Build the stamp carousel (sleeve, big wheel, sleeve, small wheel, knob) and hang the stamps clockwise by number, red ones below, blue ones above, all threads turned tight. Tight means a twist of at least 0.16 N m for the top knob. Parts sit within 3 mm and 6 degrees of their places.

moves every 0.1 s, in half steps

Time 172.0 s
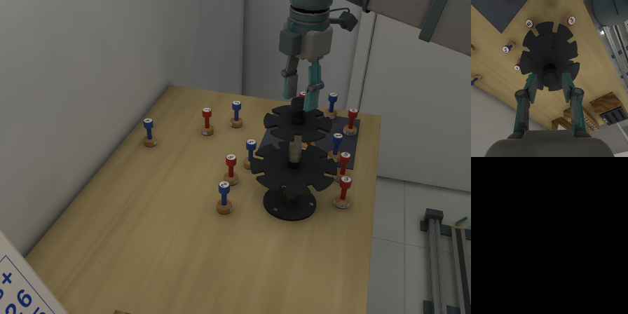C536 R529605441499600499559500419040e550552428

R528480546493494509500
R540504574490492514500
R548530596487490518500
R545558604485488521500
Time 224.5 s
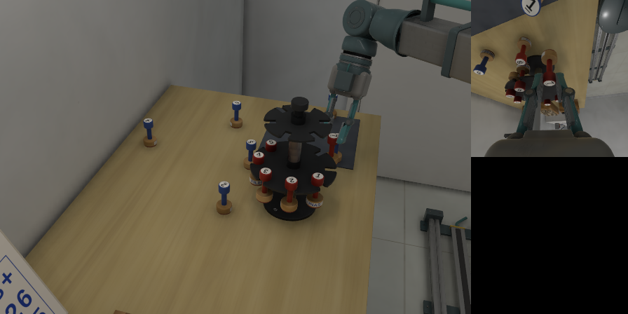C536 R551636458478591464585500447021e578583458

hold
hold
hold
R489502492
R479504483
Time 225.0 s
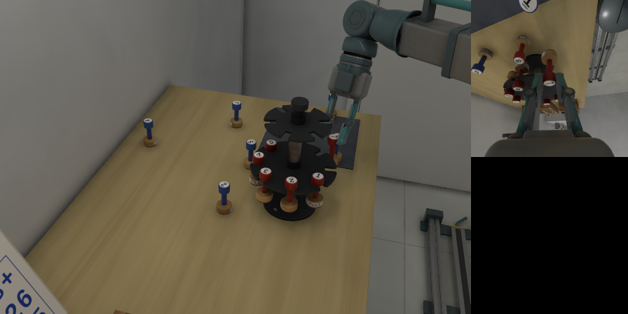C536 R551636457478591464585499447021e577583457

R466506475
R459506472
R458506480500496502500
R460506490500494502500
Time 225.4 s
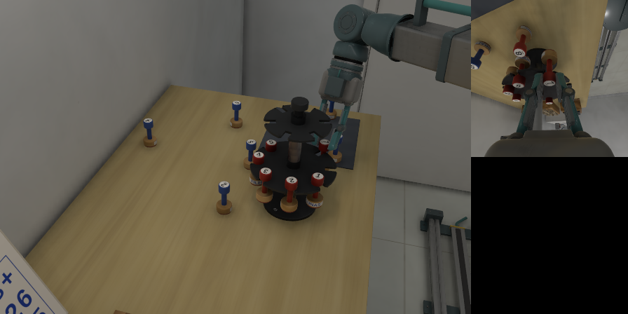C536 R545637453478591464585499447021e573583454

R464504506500488502500
R464502518500486500500
R465502524500482500500
R463502524500482500500
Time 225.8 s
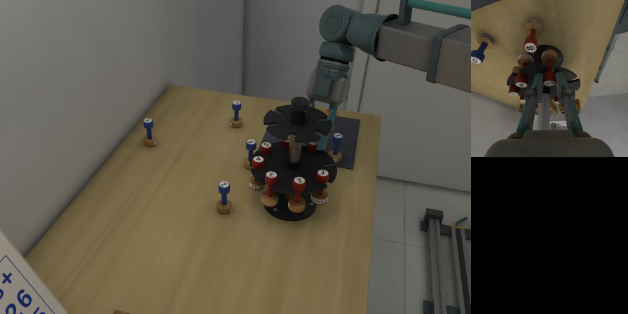C536 R540638455480591463588500453021e566584457

R461504523500480500500
R458504519500480500500
R458504515500480500500
R457502509500482500500
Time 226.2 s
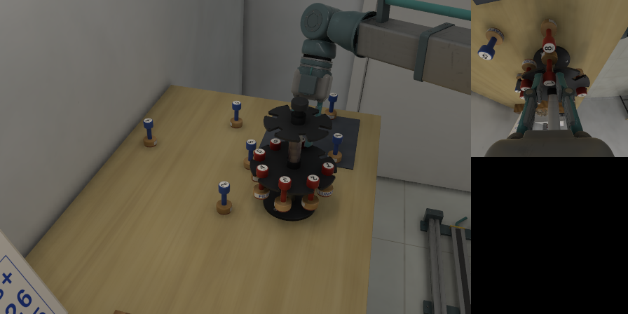C536 R534638458485591461593500463021e558585461

R460502504500484500500
R464500500500486500500
R475500498500490500500
R486500498500494500515
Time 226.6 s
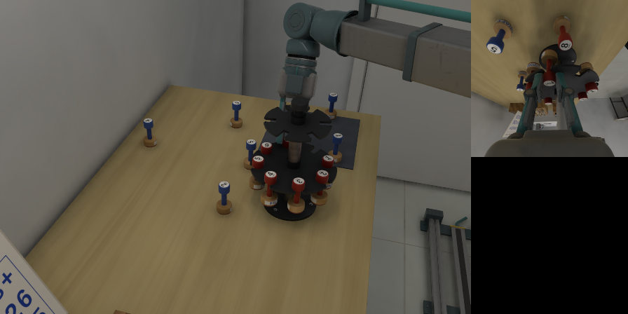C536 R528639458488591459596500471021e551585463

hold
hold
hold
hold
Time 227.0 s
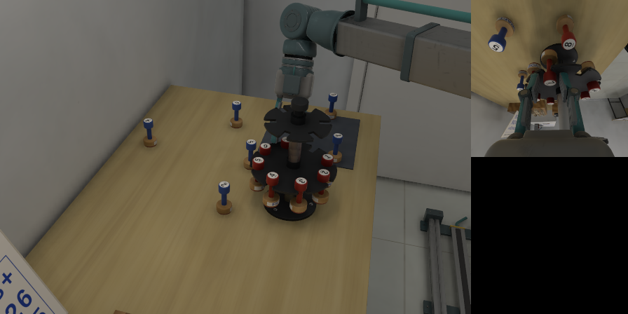C536 R527639458489591459596500472036e550585463

hold
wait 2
R504498510
R508494523498500500500
R516494538492500503500
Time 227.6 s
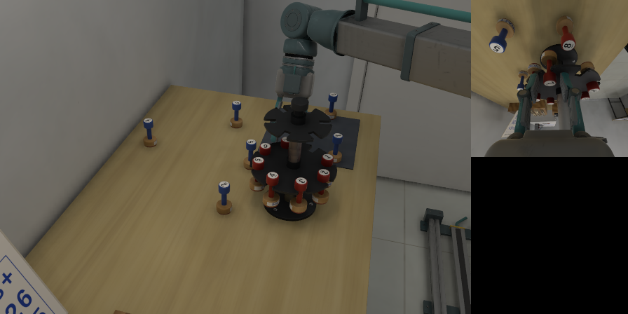C536 R527638460488591459596500472036e551585464

R526496546488500504500
R539504540481500507500
R551512526477500508500
R548516508479500507500
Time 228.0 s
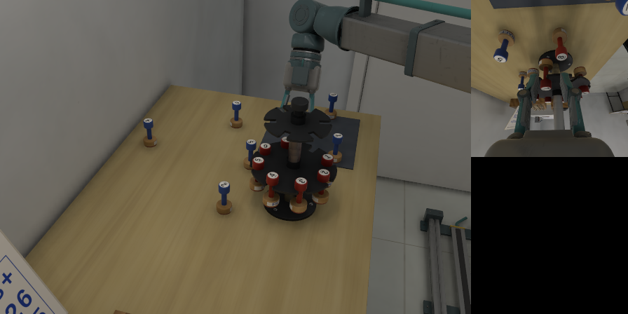C536 R532638466486586452596500472036e556587473

R538518500483500505500
R524512496
hold
hold
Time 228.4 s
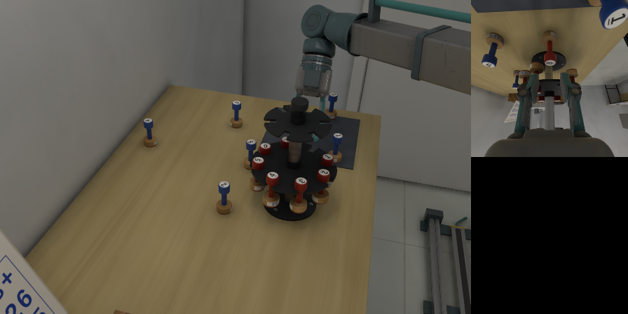C536 R537641466484582445596500472036e561591476

hold
hold
R500518500
R500536500
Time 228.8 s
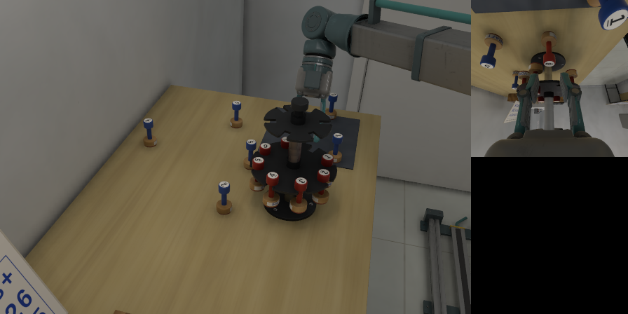C536 R538642466484582445596500472036e561591476

R500550500
R500550500
R500538500
R500526500500500500478
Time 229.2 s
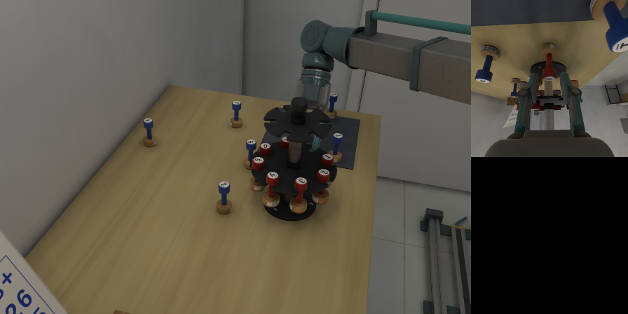C536 R538648465484582445596500472036e561598476

R500514500
hold
hold
R500502500
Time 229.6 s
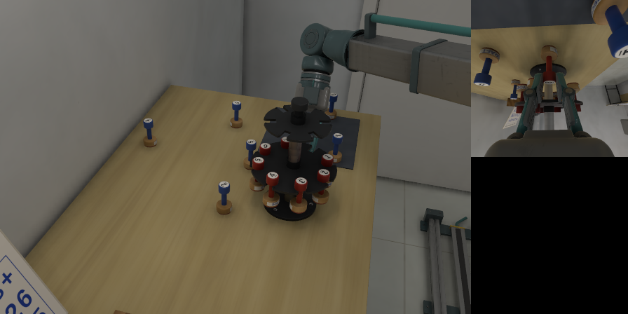C536 R538650465484582445596500472021e561599477

hold
hold
R500502500500500500490
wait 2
R502492502
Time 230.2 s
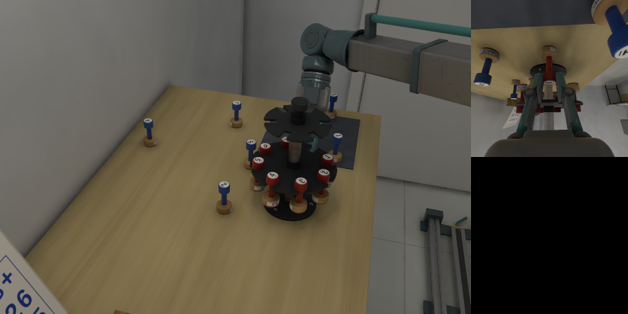C536 R538650466484582445596500472021e561599477

R505482505
R515478516
R527478526
R532478523
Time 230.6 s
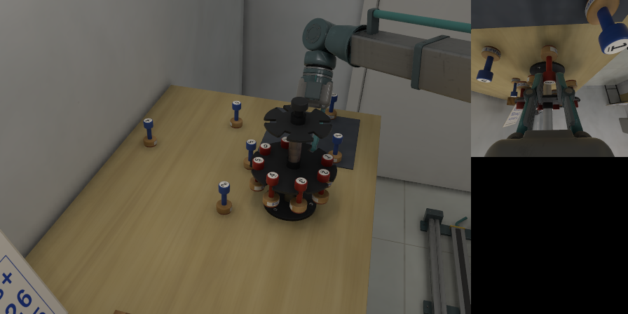C536 R539647467484582445596500472021e563597478

R532474513
R530460487
R525446470
R520446462
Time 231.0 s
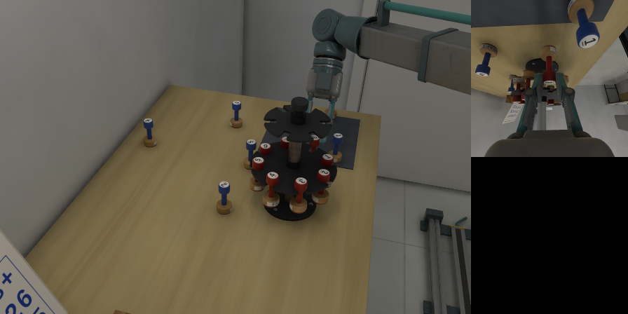C536 R544642467484582445596500472021e567592478

R513456468
R509474478
hold
hold
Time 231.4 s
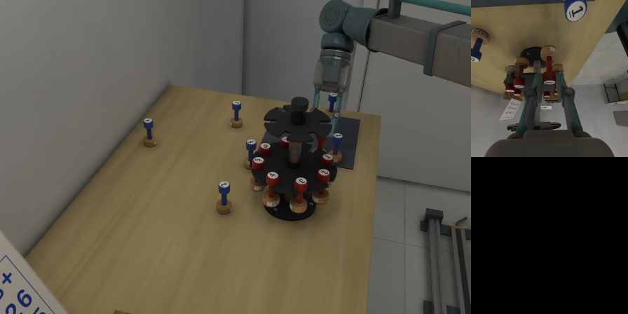C536 R546637463484582445596500472021e569587473

hold
hold
R492500489
R484502478
R474504466
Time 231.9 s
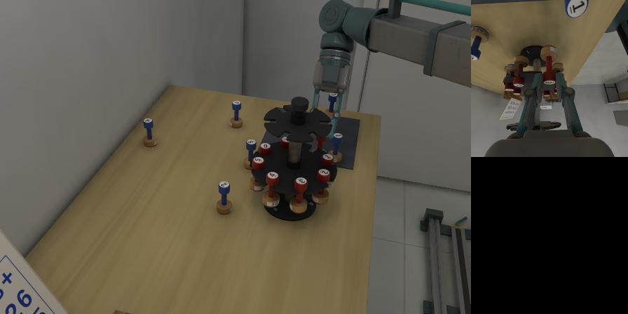C536 R545636462484582445596500472021e568587472

R469506460
R466506467500496500500
R465504481500494500500
R463504498500488500500
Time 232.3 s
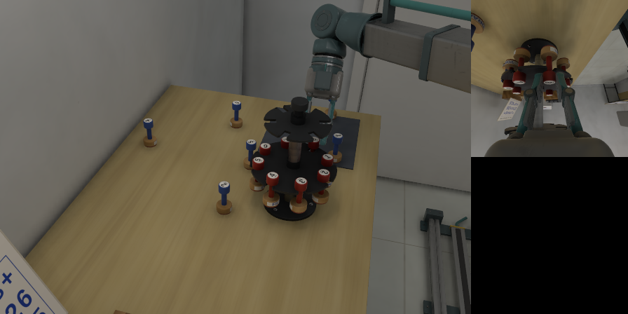C536 R540637457485582445596500473021e564588468

R463502510500484500500
R462502514498482500500
R460502515498480500500
R457502511500480500500
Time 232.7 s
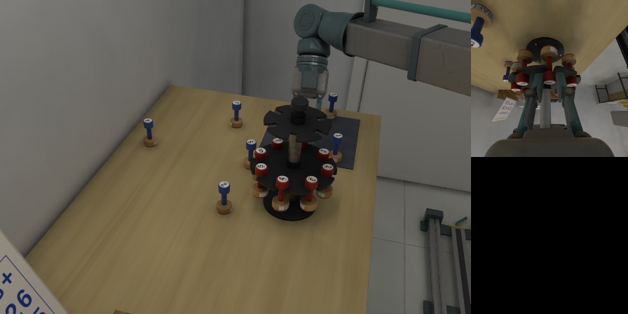C536 R535638458490582443598500482021e556588471

R457502509500480500500
R458502503500482500500
R457502499500482500500
R459502495500480500500
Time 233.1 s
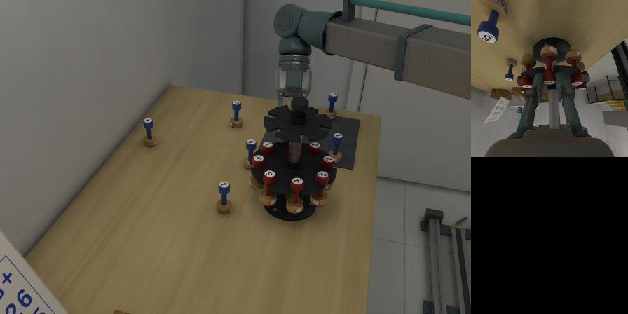C536 R528638459496582443600500492021e546589473

R460502492500480500500
R464502490500482500500
R468502487500484500500
hold
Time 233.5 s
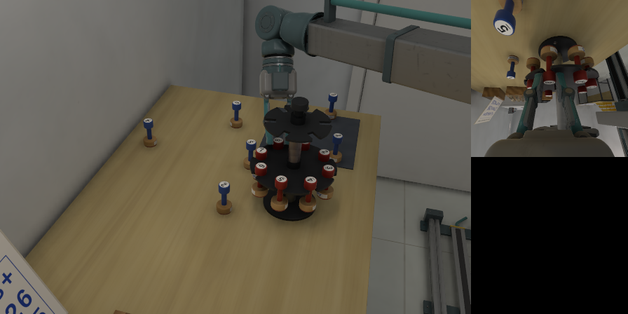C536 R522638458502582443600500502021e538589472

R487500494500494500515
hold
R498500498
hold
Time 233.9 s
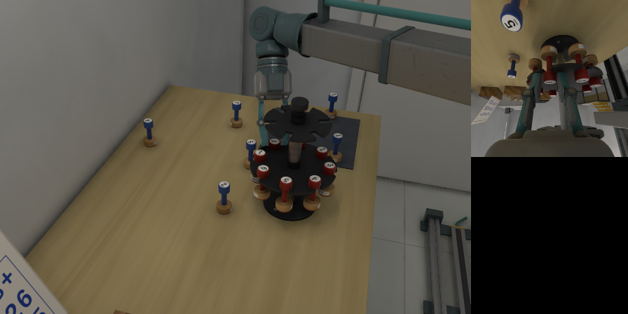C536 R520638457503582443600499505033e536589471

hold
hold
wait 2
R500496514
R503492532502500502500
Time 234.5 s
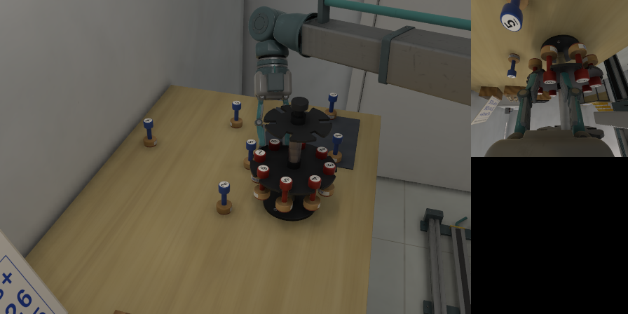C536 R520638457503582443600499505036e536589472

R518482560504502501500
R539474579508504501500
R570478582512506500500
R597488575514506500500
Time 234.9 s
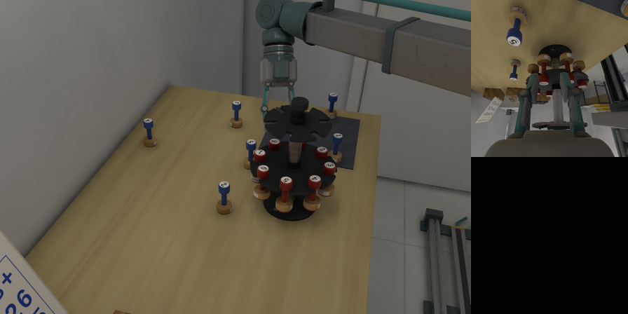C536 R525635467502584445600500503036e540585479

R617504558514506500500
R627518546516506499500
R629526536516506499500
R624528530514504500500
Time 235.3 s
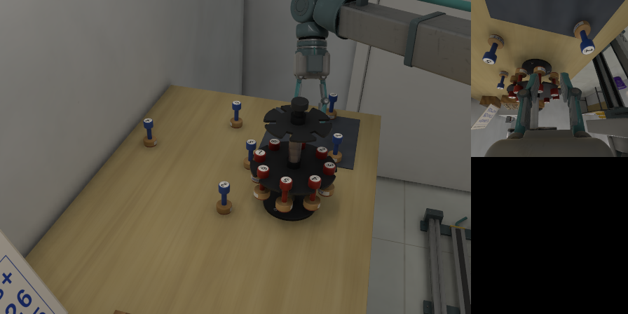C536 R544637476500588452600500500036e558585483

R603524524512504500500
R576518516
R546510509506502499500
hold
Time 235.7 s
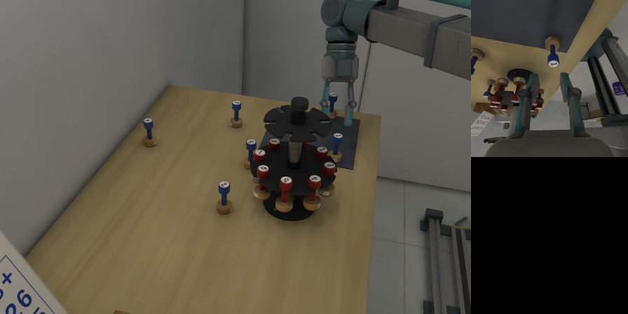C536 R557640479499590457600501498036e571586482

R509502503
hold
hold
hold
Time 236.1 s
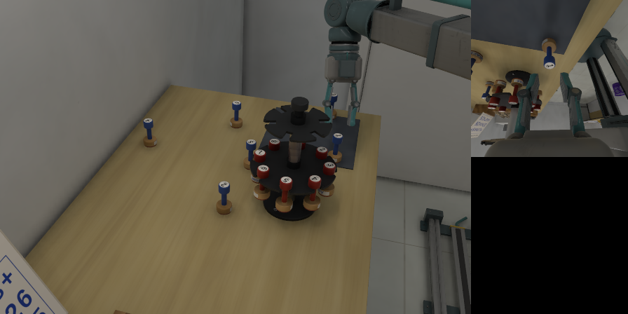C536 R558640479499591458600500498036e572586482

R500518500
R500534500
R500548500
R500550500
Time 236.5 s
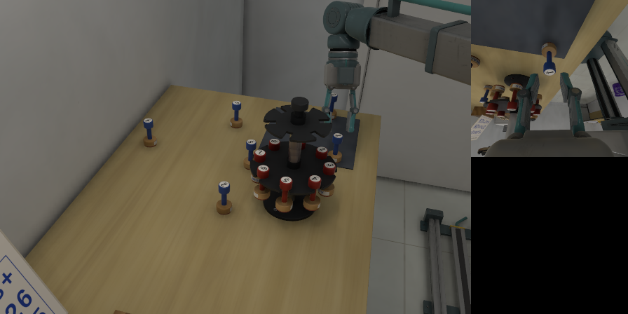C536 R559644479499591457600500498036e572590482

R500540500
R500526500500500500478
R500514500
hold
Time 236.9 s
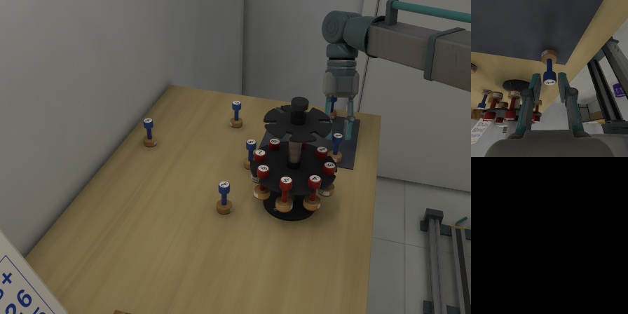C536 R559649479499590457600500498023e572594482

R500504500
hold
hold
hold
R500502500500500500490
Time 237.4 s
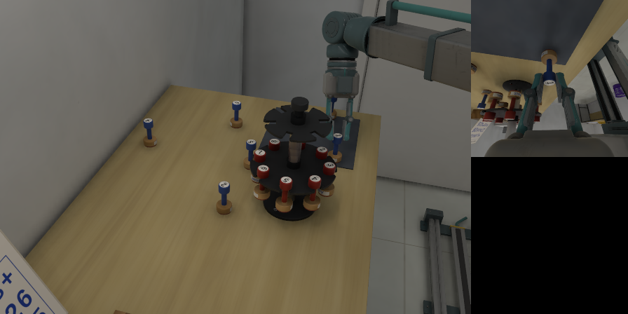C536 R559649479499590457600500498021e572594482

hold
hold
R498490498
R495474495
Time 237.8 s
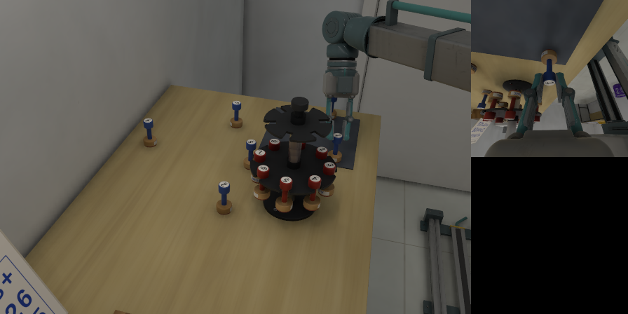C536 R558649479499590457600500498021e572594482

R483446484500498500500
R469422471500496500500
R455404459500494500500
R443398450500494500500
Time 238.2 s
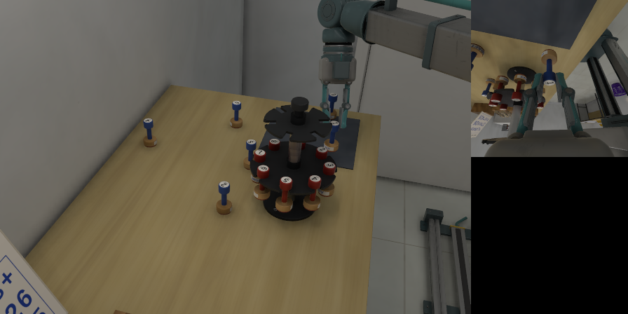C536 R554637475500591458600500500021e568585479

R438394445500494500500
R438394443500494500500
R438396443500494500500
R442402445498494500500
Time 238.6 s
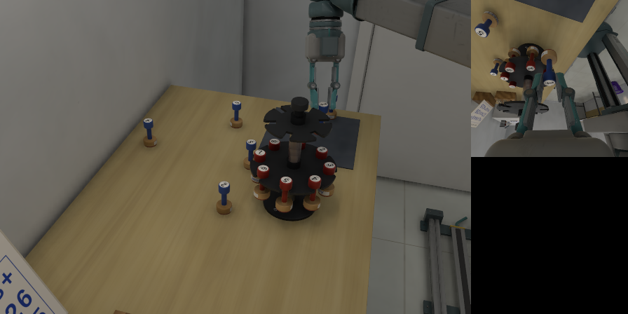C536 R544621466501591458600500503021e559571471

R452420455
R464442467498496500500
R479466483
R491484491
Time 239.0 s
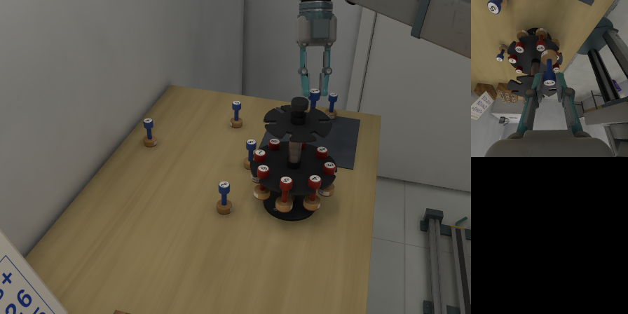C536 R539612461502591458600500505021e554562466

hold
hold
hold
R494500489
R488500476
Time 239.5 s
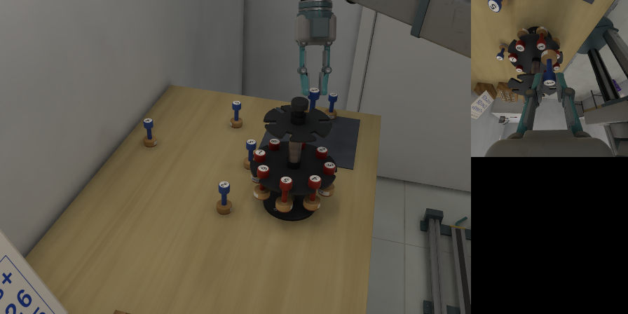C536 R538611461502591458600500505021e553561466

R479502461
R477504455
R476504461500506500500
R475504472500510500500
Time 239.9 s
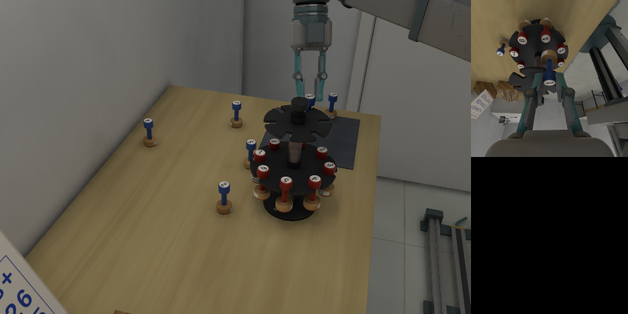C536 R535612455502591458600500505021e551562460

R478504487500518500500
R477504498500524500500
R476504502500526500500
R476504502500528500500
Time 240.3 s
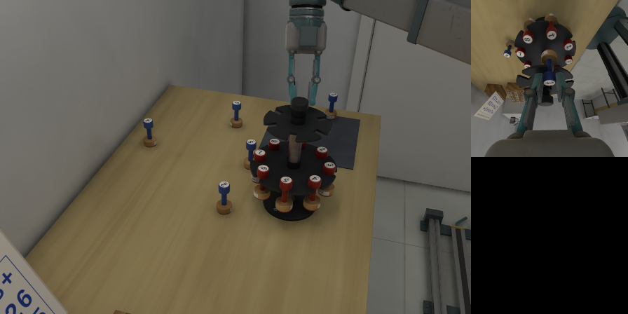C536 R532612453498591458600500496021e550562459

R476506502500528500500
R476506500500528500500
R477504498500526500500
R481502497500524502500
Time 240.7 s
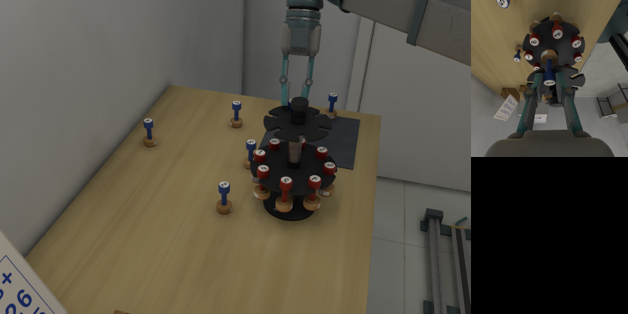C536 R528613453492591459598500479021e550563458

R487502496
R493500497500510500515
hold
hold
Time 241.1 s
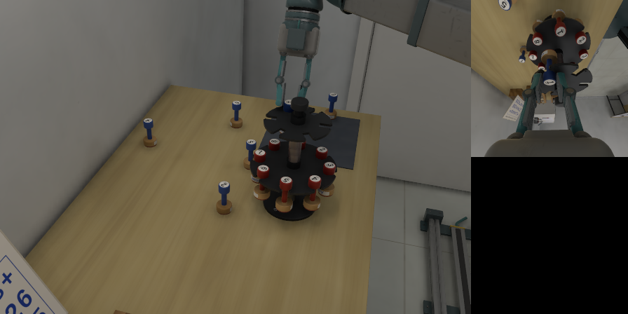C536 R526613453488591459596500472029e550563458

R500500500
hold
hold
R501488508500498500500
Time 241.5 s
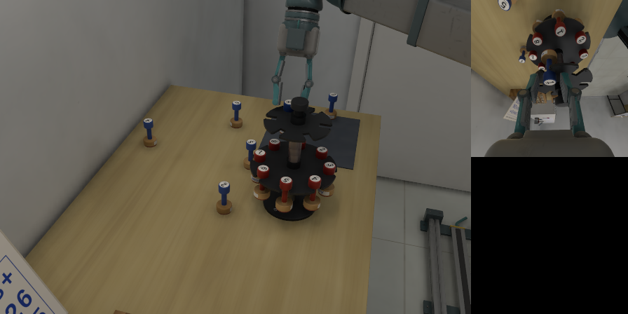C536 R526613453489591459596500472036e550563458

R501480520500494500500
R497484543500486500500
R488498563500478500500
R471522570500468500500
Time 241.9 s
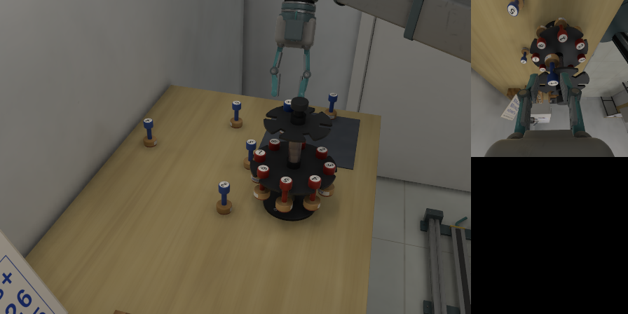C536 R525611459492591459598500479036e548561463

R453544562500462500500
R432558531500458500500
R414566494500454500500
R402568459500452500500
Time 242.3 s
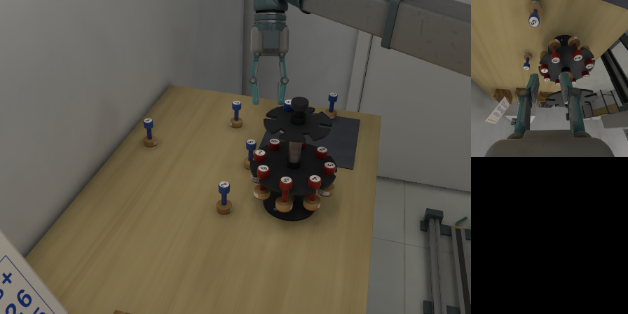C536 R515620464501591458600500502036e534568470

R403570437500452500500
R410572417500452500500
R422574405500452500500
R435572397500452502500
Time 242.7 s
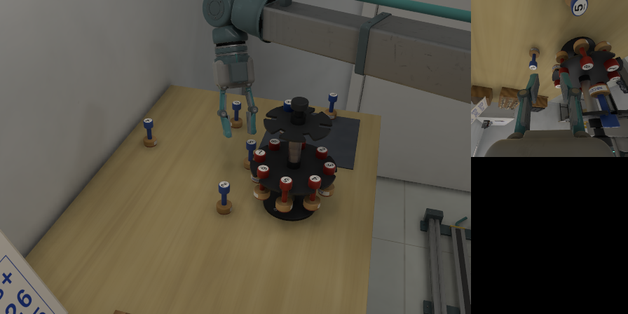C536 R501631451512590459596499528036e516577461

R449568397500454502500
R461556411500464502500
R475542433500474500500
R485524460500484500500
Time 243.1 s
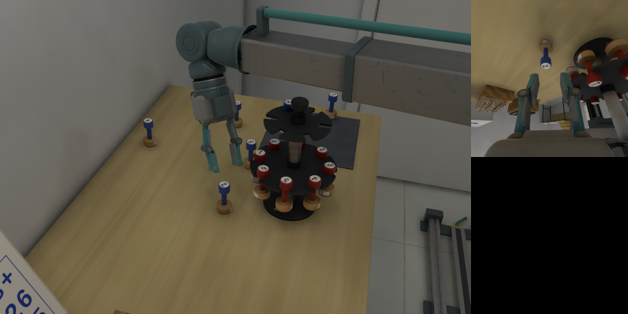C536 R495640438520591463589500546036e505586446

hold
R497504492
hold
hold
hold
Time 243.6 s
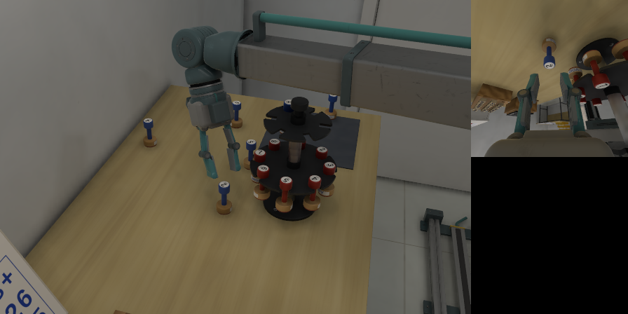C536 R495641436521591463588500548036e504587444

R500518500
R500534500
R500548500
R500550500
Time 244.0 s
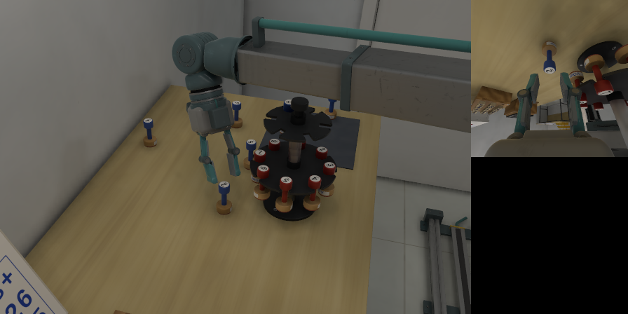C536 R495645436520591463588500548036e504591444

R500540500
R500526500500500500478
R500514500
R500508500
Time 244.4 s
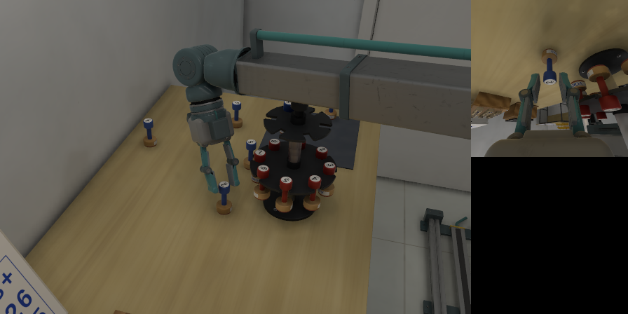C536 R495650436521591463588500548028e504595444

hold
hold
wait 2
R503486504500502500490
R506470513500504500500
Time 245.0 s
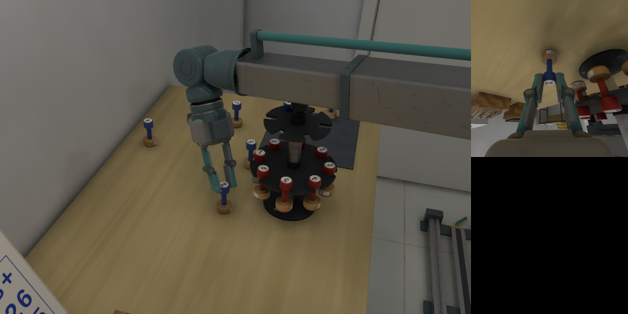C536 R495650436520591463588500548021e504595444

R518450538500512500500
R533440566500520500500
R546434594500528500500
R553432613500532500500
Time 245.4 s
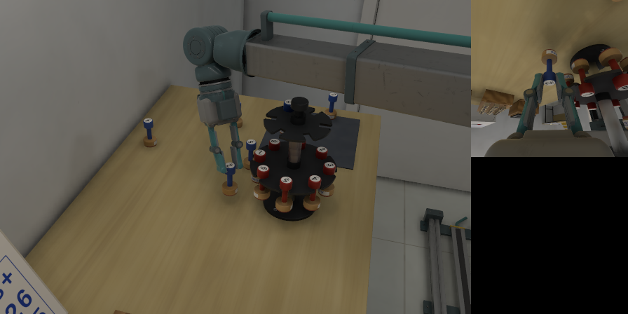C536 R498642444517591461591500540021e509588452

R558432620500534500500
R562430622500534500500
R569428614500538500500
R580426605500540500500
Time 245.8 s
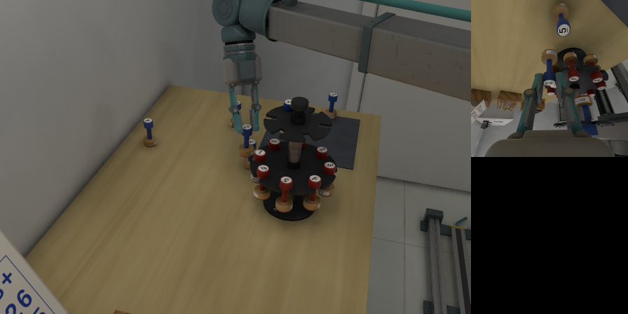C536 R508631463509591459597500523021e521578469

R594424578500546500500
R609426545500548498500
R618432501500548498500
R621442462500546498500
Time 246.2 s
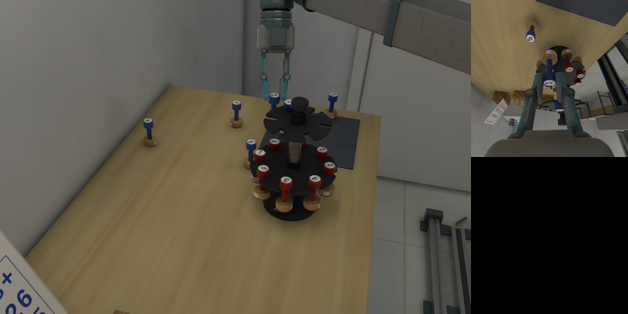C536 R523619473499591457600500498021e540568478

R614452431500542500500
R606462414500538500500
R582474420500528500500
R561482437500520500500
